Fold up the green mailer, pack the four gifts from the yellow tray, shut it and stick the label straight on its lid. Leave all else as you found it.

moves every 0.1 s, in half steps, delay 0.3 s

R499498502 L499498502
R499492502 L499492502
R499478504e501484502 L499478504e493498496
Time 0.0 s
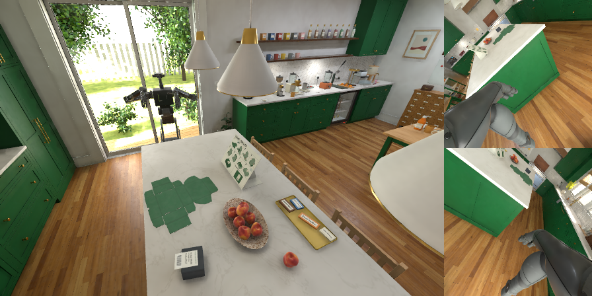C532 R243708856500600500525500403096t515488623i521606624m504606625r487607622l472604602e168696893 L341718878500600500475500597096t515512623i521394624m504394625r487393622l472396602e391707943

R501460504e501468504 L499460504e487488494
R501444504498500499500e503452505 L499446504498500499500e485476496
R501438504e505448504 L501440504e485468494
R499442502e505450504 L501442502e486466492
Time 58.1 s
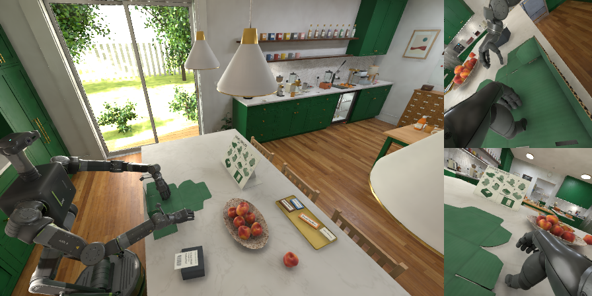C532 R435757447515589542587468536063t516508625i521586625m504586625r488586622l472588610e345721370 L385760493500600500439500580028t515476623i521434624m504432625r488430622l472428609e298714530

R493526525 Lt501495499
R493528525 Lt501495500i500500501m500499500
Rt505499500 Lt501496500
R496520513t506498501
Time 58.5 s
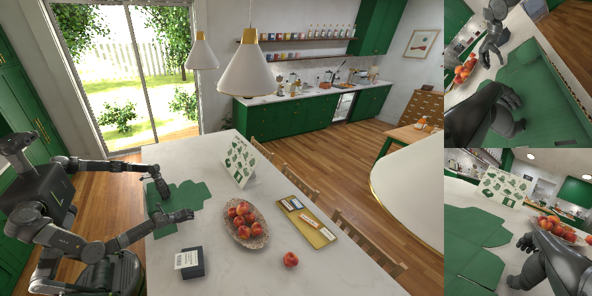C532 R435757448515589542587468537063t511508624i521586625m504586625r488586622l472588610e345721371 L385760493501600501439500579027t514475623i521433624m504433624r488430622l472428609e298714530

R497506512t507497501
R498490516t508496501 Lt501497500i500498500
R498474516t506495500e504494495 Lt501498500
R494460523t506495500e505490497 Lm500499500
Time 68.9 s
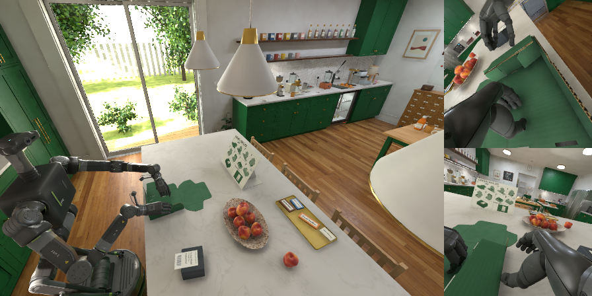C532 R401739449520585549595470513064t524507625i521586625m504586625r488586622l472588610e331735359 L385760493501600500439500580027t514475623i521434624m504431625r488430622l472428609e298714530

R515516483498478501500t493507499i500489500m500489500r500489500l500491500 L495494503t501504501i500493501m500491501r500493500l500493501
R525512463496474499500t494511500i500488500m500488500r500488500l500490499 L497470503t501515501i500485501m500484501r500487500l500489500
R527496447497478497500t499512500i500489500m500489500r500490500l500491499 L498446501500498500500t500520501i500483500m500484500r500487500l501489500
R520478452490482497500t500511500i500495500m500494500r500495500l500497500 L499434504499494498500i500488500m500490500r500491500
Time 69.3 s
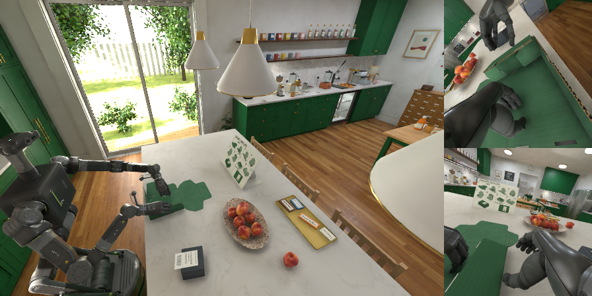C532 R401739449517585550595472516060t519508624i521583625m504583626r488583622l472585610e331735359 L385760493501600500439500580024t515471623i520433625m504432625r488429622l472427609e298714530

R511462470482478499500t500502499i500497499m500498499r500497500l500496500 L496438513495486496500l500496500
R500452500476470497500t501514497i500490498m500495498 L499452525493480496500l500497499
R492452521474466497500t500501500i500499500m500499500l500499500 L502468532490476497500
R486460534476466495500t500504500i500499500m500499500l500499500 L503482532490476497500
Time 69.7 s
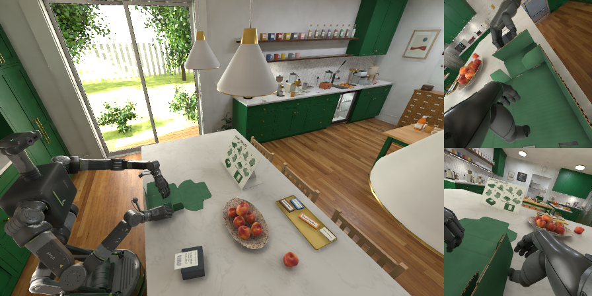C532 R406739441510587548591472531035t515522624i521571625m504571626r488571622l472575609e333728349 L385751494500600500437501578060t515490624i521415625m504415625r488415622l473415610e297712532

R482464541476466495500t500496501i500505501m500502501 L504488530490476497500l500499500
R480468540479464494500 L503490528491476495500
R478472542479464494500t500498501 L503490528491474495500
R477480539481464493500 L503492528491474495500
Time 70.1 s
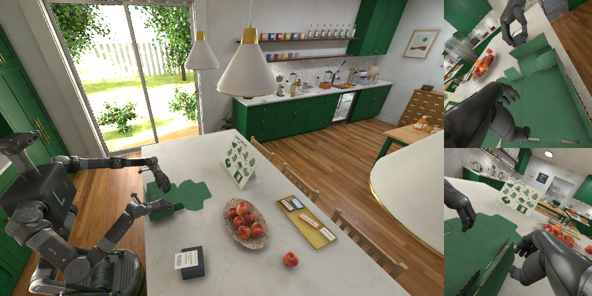C532 R405732444503594534581477554028t515526624i521568625m504569625r488570622l472573609e341718351 L386746499503600494426506567062t515492624i521415626m504415625r488414622l473412609e294711537

R476486543484462491500 L503492528491474495500
R478492542486462492500 L503492528491476495500
R476498541486462492500 L503494528490476497500
R477498539488462490500 L503494528492474498500
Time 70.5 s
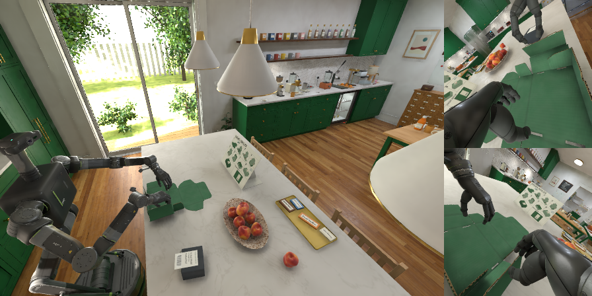C532 R401727451501598521564483575031t515524625i521570625m504570625r488570622l472572609e347712359 L387744504507599489416512553062t515492624i521415626m504415625r488414622l473412609e290713540

R475502539488462490500 L502492530493474496500e482502514
R475504539490462491500 L502492530491474495500e482502514
R473506538490462491500 L502496530491476495500e482504512
R473506538488460490500 L502498530491476495500
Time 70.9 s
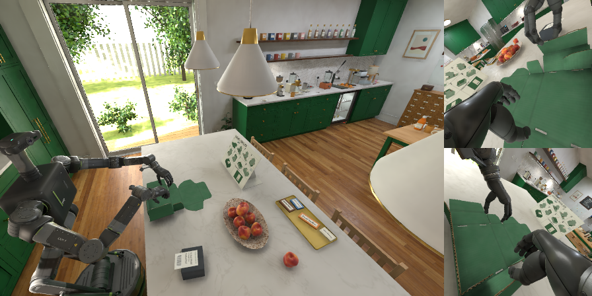C532 R397727458502599514545487588031t515524625i521570625m504570625r488570622l472572609e350709366 L388743509511598485410516540062t515492624i521415626m504415625r488414622l473412609e287714542

R475506539488462490500 L505498528493476496500
R475508539488462490500 L504498530491474493500
R473512536490462491500 L503502532491474493500
R476526533492464492500 L503504532491474493500
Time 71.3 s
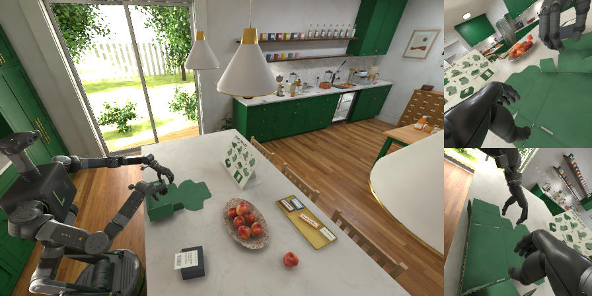C532 R392729466506600506517493598031t515524625i521570625m504570625r488570622l472572609e352708374 L389743516517597481405521521062t515492624i521415626m504415625r488414622l473412609e283715545

R478548527494470492500e498506529 L505504533493476496500
R485570517495482495500 L505506535493476496500
R493582504497492497500 L504508537493476494500
R496586499 L504512537492474492500
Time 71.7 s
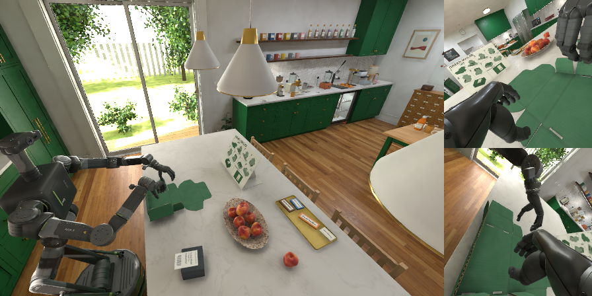C532 R388732473511599501492499600031t515524625i521570625m504570625r488570622l472572609e353706382 L391743522524595479403526503062t515492624i521415626m504415625r488414622l473412609e280717546

R497586495 L506516537494474492500
R495584496 L508520540494474492500
R497580497 L507522541494476492500
R497568497 L505522541494476492500
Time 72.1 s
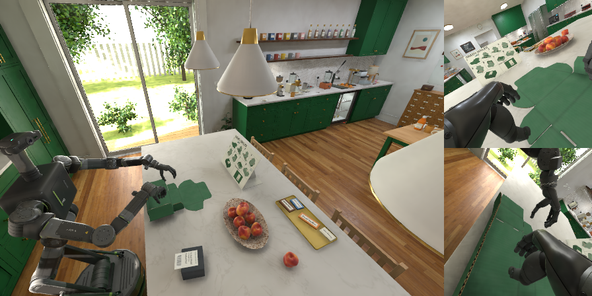C532 R387748475512599500487502599031t515524625i521570625m504570625r488570622l472572609e351711384 L392745529532592478405529486062t515492624i521415626m504415625r488414622l473412609e277719546

R499548496 L507522541494476492500
R498542491 L505518533494480492500
hold
R500542492i501503501
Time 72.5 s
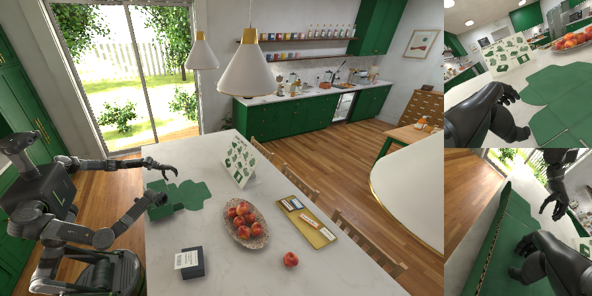C532 R386760475513599501487500599031t515523625i520568625m504570625r488570622l472572609e348717384 L394749538540590480411533470062t515492624i521415626m504415625r488414622l473412609e275723544

L506502502
Rt501501500i502504502
L504502499
Ri502505502 L504512499
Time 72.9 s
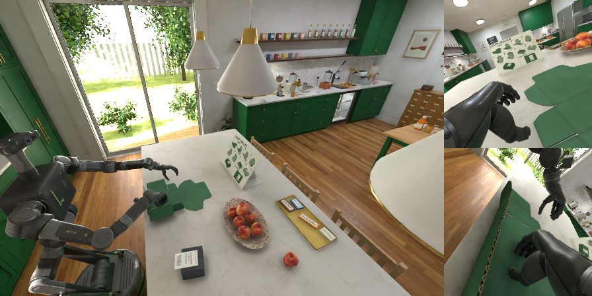C532 R386760475513599501487500599031t514523624i520568624m504570625r488570622l472572609e348718385 L394751541543588481414534463062t515492624i521415626m504415625r488414622l473412609e275725543

L507524498
Rt500502500i501507502 L506534500
Rt500503500 L507532496
Ri501508502 L508522492
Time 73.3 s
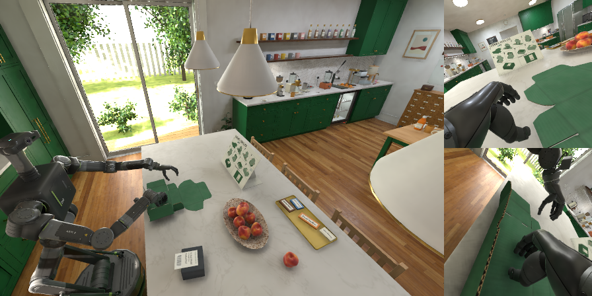C532 R386760475513599502487500599031t515522624i521567624m504570625r488570622l472572609e348718385 L394752541543588481414534463062t515492624i521415626m504415625r488414622l473412609e275726542

L511508484
Ri501509503 L511502482
Rt500503500 L511502482
L510502488
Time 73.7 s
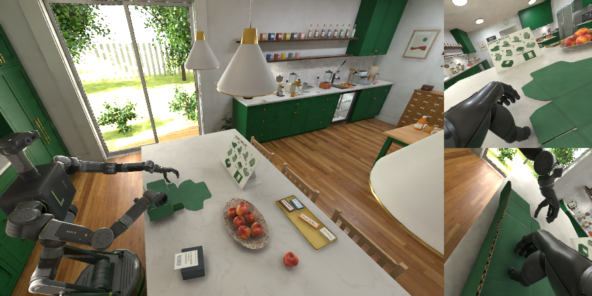C532 R386760475513599502487500599031t515523624i521567625m504570625r488570622l472572609e348718385 L395757540543588481414534463062t515492624i521415626m504415625r488414622l473412609e275727541

Ri502510502 L508500492
Rt500504500i502511502 L508490494t504501501
Ri502512502 L508476494t505501501
L509462490t506500501
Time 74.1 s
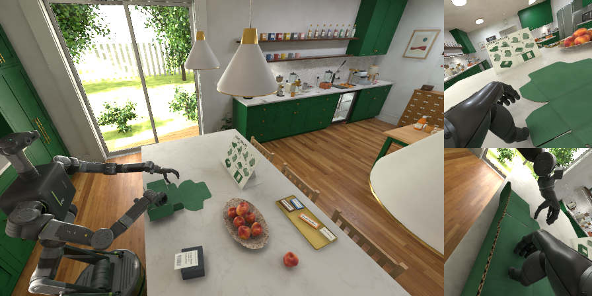C532 R386760475513599503487499599031t515523624i521567625m504570625r488570622l472572609e348718384 L396757538543588481414534463062t512492624i521415626m504415625r488414622l473412609e277728539

Ri502512502 L511458484t508500501
Ri502513502 L513456475
L518456466t509500500
Ri502514502 L524458453t511500500e526490489
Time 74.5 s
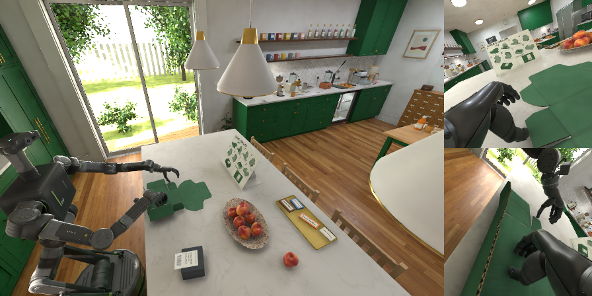C532 R386760475513599503487499599031t515523625i521568625m504570625r488570622l472572609e348718384 L397753537543588481414534463062t510492624i521415626m504415625r488414622l473412609e277727540

Rt500504499 L528464444
L533478434t512500500
Ri501515501 L534496429t510500500
L533516434t505501500
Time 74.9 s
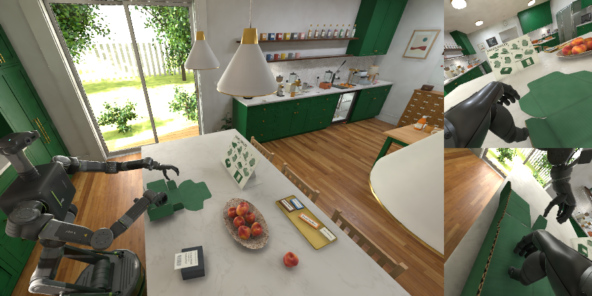C532 R386760475513599503487499599031t515524625i521568625m504570625r488570622l472572609e348718384 L399743531543588482414535463062t511492624i521415626m504415625r488414622l473412609e280725539

Rt500502500 L531530442t500503501
L527542449t497503501
Rt500499500 L526552453t496503500
Rt500499501i501513503 L521554460t495502500
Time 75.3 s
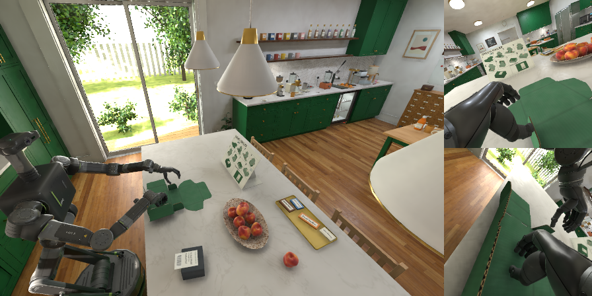C532 R386760475513599503487499599029t515526624i521570625m504570625r488570622l472572609e348718384 L404741518543588481413534463060t524490624i521415626m504415625r488414622l473412609e287725533

Rt500499501 L518556466t494501500
Rt500498501i502513503 L512540480t494501500
hold
Lt498500500
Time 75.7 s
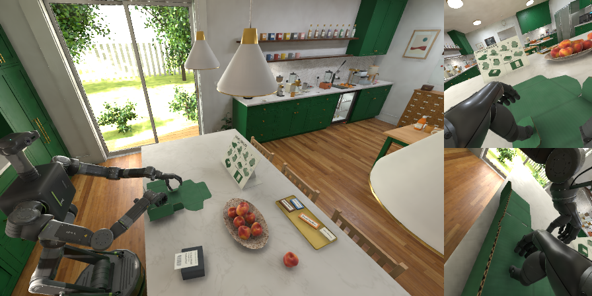C532 R386760475513599503487499599029t515526624i521570625m504570625r488570622l472572609e348718384 L408751509543588481414534463063t519493625i521415626m504415625r488414622l473412609e290728525

Rt500498500i502515502 L503502503
L503502503t498499499
Rt500497501
Lt499499499
Ri501516502
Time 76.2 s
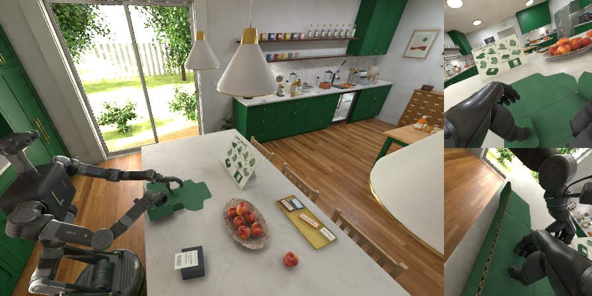C532 R386760475513599503487498599029t515525624i521569625m504570625r488570622l472572609e348718384 L409754508543588481414534463063t515493625i521415626m504415625r488414622l473412609e291730522

hold
Rt500496501i501516502 L505504505t501500501
L507506506
Ri502517501 L507506506
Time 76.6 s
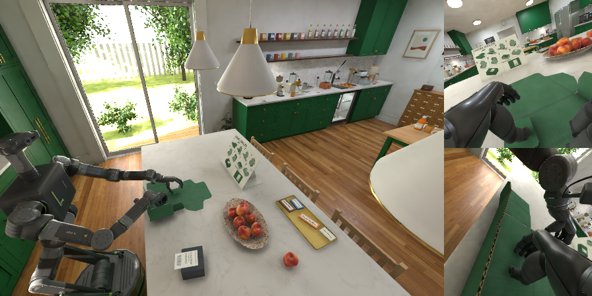C532 R386760475513599503487499599029t515525624i521569625m504570625r488570622l472572609e348718384 L409754507543588481414534463062t514492624i521415626m504415625r488414622l473412609e291730522

Rt500495500
hold
hold
Rt500494501i501517502 L503498503t501500500m500501500l500501500
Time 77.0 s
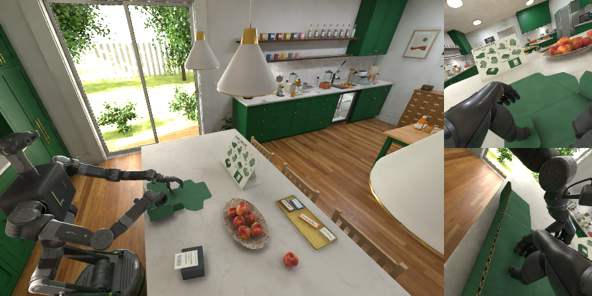C532 R386760475513599503487499599029t515526624i521569625m504570625r488570622l472572609e348718384 L410755508543588481414534463062t515492625i521415626m504415625r488414622l473412609e291730522

Rt500496501i501512502 L498478514t501495500i500505500m500506500r500506500l500507500
Rt500503500i500503501m500499500 L492452529t500489500i500511500m500512500r500512500l500512500
Rt501507499i500499500m500497499 L484436550t500489500i500511500m500512500r500512500l500511500e487474548
Rt501510498i500497500 L477434560502502501500t500489500i500511500m500505500r500505500l500504500
L477444560506510502500t500497500i500506500m500505500r500505500l500505500
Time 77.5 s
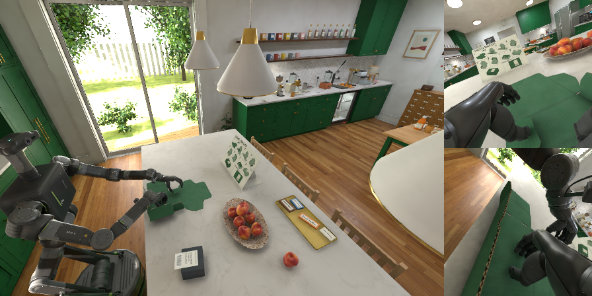C532 R386760475513599503487499599030t515525624i521569624m504570625r488570622l472572609e348718384 L409752509543588481414534463057t515490625i521417626m504418625r488417622l473416609e291729523

Rt501509498 L479456544512522501500t500497500
Rt501506499 L489474526518530501500t500498499i500502499m500501499
Rt501501500i500501501m500501500 L493488509522536502500t501490498i500506499m500502499
Rt501500501 L499496498522536504500t500499500i500501500m500501500
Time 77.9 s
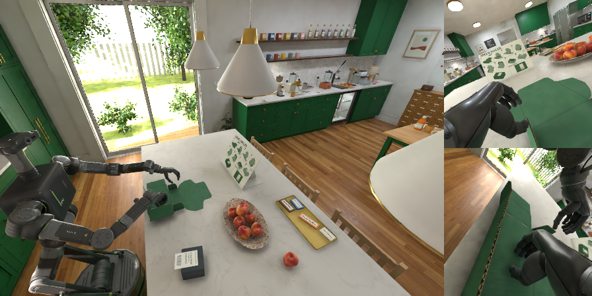C532 R386760476513599503487499599023t514529623i521567624m504567624r488570622l472572609e348718385 L405740520542589482412535467036t515479625i521429626m504428625r488427622l473426609e288724533

Rt501499501i500503502 L499496496522538502500t500494499i500503500m500503500
Rt501498501m500501501 L499498496522538502500t499503501i500497501m500500501
Rt501497501 L497498497522538502500
L497498495522536502500i500497500
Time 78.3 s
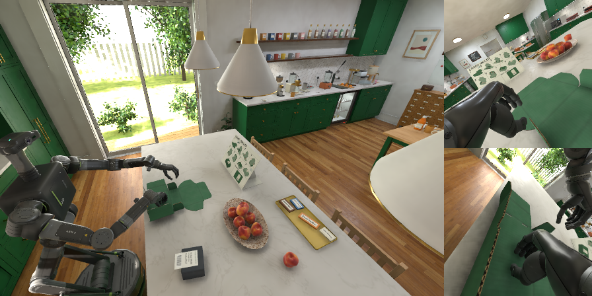C532 R386760476513599503487499599022t514530623i520566623m504568624r488570622l472572609e348718385 L403738521537592485407537493028t515474624i521433625m504430625r488429622l473428609e287718539

Rt501496501m500501500 L497498495522536502500
Ri501504502 L499498496522538502500
L499498496522538502500
L497498495522538502500
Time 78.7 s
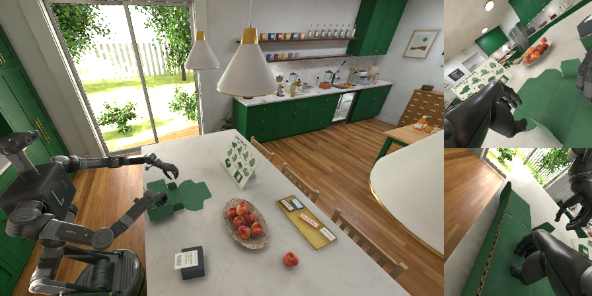C532 R386760476513599503487499599023t514530623i520566624m504569625r488570622l472572609e348718385 L401737521534594491409535521031t515476624i521431626m504430626r488429622l473428609e288713542

L497498495522538502500
L498496493524538503500
L497498495524536503500
L497498495522536502500
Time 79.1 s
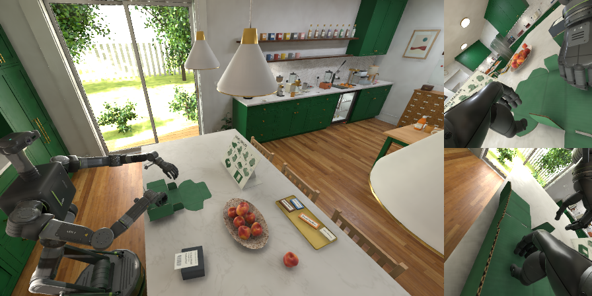C532 R386760476513599503487499599024t514529623i521565624m504570625r488570622l472572609e348718385 L400737521531595497417529548031t515476624i521430625m504430626r488429622l473428609e291709541

L497500495522536502500
L498498493522538502500
L497498495522538502500
L495502495522538502500
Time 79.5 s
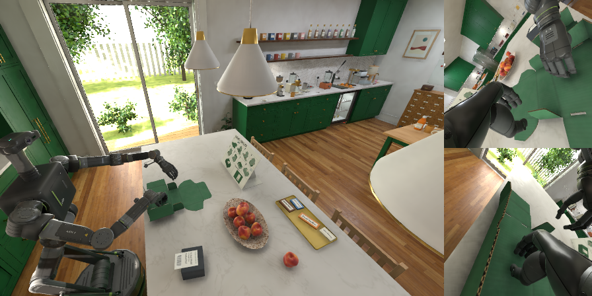C532 R386760476513599503487499599024t514529623i521565624m504570625r488570622l472572609e348718385 L399737520530595503429520568031t515476624i521430625m504430626r488429622l473428609e294706539

L495512495523534500500
L497534495520526495500
L499554496517516490500
L499570498512506487500
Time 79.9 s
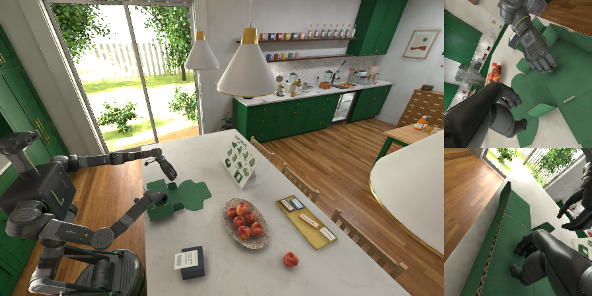C532 R386760476513599503487499599024t514529623i521565624m504570625r488570622l472572609e348718385 L398737520531594511451506587031t515476624i521430625m504430626r488429622l473428609e298702537

L499568498508502486500
L501548498505500489500e481526507
hold
hold
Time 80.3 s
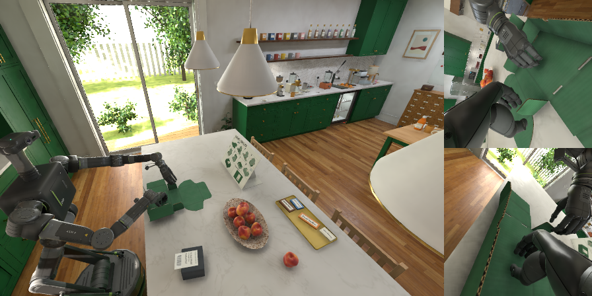C532 R386760476513599503487499599024t514529623i521565624m504570625r488570622l472572609e348718385 L398747519539591517460500592031t515476624i521430625m504430626r488429622l473428609e297706536

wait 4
L501500496
hold
L501500496
hold
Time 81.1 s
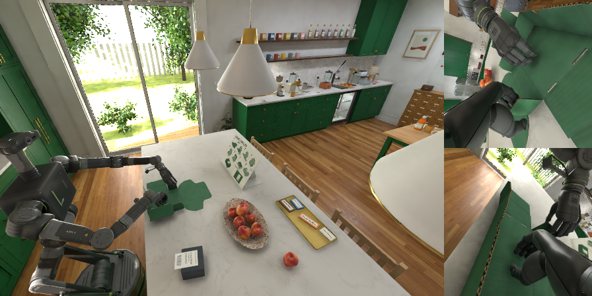C532 R386760476513599503487499599024t514529623i521565624m504570625r488570622l472572609e348718385 L398751519542589518460500592031t515476624i521430625m504430626r488429622l473428609e295709537

hold
Lt500494500i500505500m500506500r500506500l500505500
hold
Li500505500m500506500r500506500l500505500
Lt500495500i500505500m500506500r500506500l500505500
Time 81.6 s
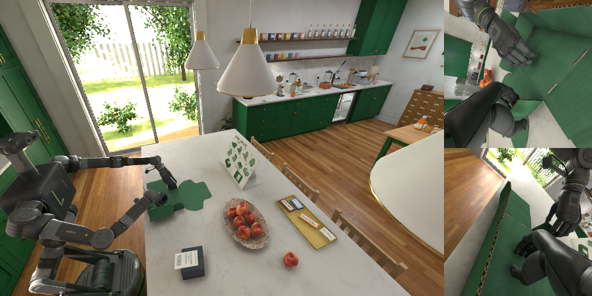C532 R386760476513599503487499599024t514529623i521565624m504570625r488570622l472572609e348718385 L398751519542589518460500592031t515476625i521430625m504430626r488430622l473428609e295709537

Lt500496500i500505500m500506500r500506500l500505500
Lt500495500i500505500m500506500r500506500l500505500
Lt500495500i500505500m500506499r500506500l500505500
Lt500495500i500505500m500506499r500506500l500505500
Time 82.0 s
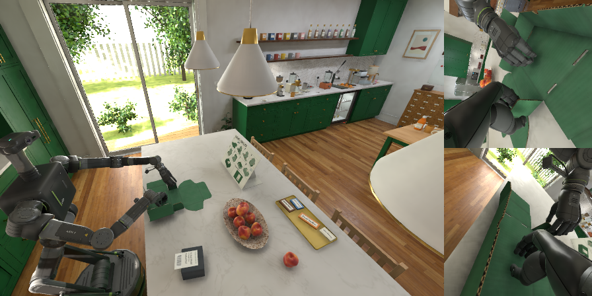C532 R386760476513599503487499599024t514529623i521565624m504570625r488570622l472572609e348718385 L398751519542589518460500592016t515469625i521437625m504438626r488438622l473435609e295709537

Lt500495500i500505500m500506500r500506500l500505500
Lt500495500i500506500m500505500r500505500l500505500
Li500506500m499500500l500505500
Lt500495498i500502499m500501499r500504499l500506500
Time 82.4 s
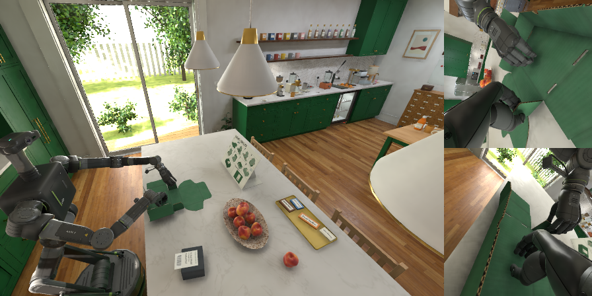C532 R386760476513599503487499599024t514529623i521565624m504570625r488570622l472572609e348718385 L398751519542589518460500592004t515463625i521443626m504446625r487445622l472441609e295709537

Lt501487495i500505497m500503498
Lt502479491i499508495m501506497
Lt502478491i499510496m501506497r501503499
Li499510496m501507497l500501500
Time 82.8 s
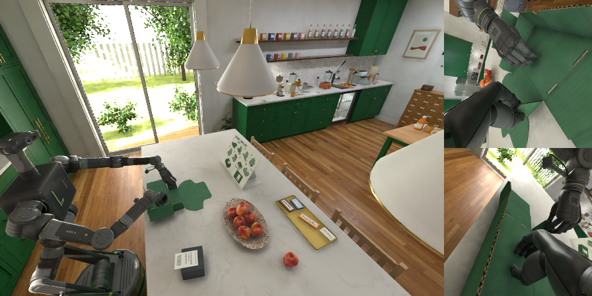C532 R386760476513599503487499599024t514529623i521565624m504570625r488570622l472572609e348718385 L398751519542589518460500592000t515462625i521447626m504447626r487450622l472448609e295709537

Lm500507497r501504498
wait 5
L499496496
L492492492501500498500
L483486487501500496500
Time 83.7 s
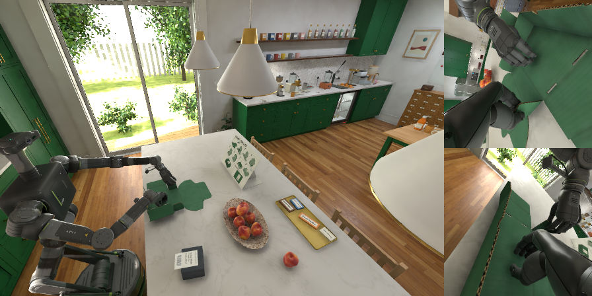C532 R386760476513599503487499599024t514529623i521565624m504570625r488570622l472572609e348718385 L398751519542589518460500592000t515460624i520447625m504448625r487450622l472450609e295709537

L475486485502500494500
L468486481502500494500
L464490480502500492500i500508497r500502499
L459494476502500494500
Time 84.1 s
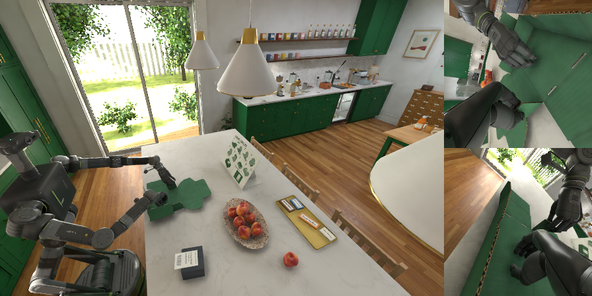C532 R386760476513599503487499599024t514529623i521565624m504570625r488570622l472572609e348718385 L396749517544588519461500592000t515461624i520448625m504448625r487450621l472450609e293710539

L457500476501500496500
L457504476
L460510479498500506500
L464516482495498511500t506478491i500507497
